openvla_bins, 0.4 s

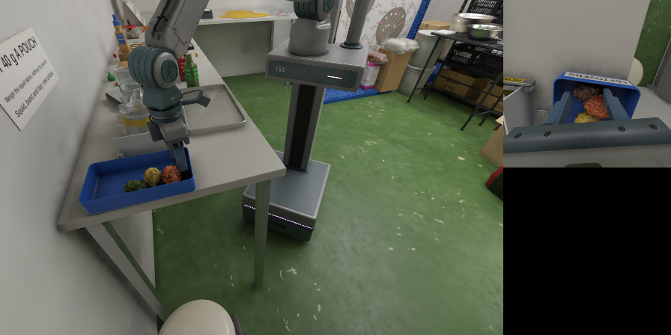R -186 -21 581, -1 75 66, 53 56 -63, 52. Base. Camera 1236, 0 -75 -66

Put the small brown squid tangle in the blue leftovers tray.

174 80 90 127 128 128 196 128 128 128
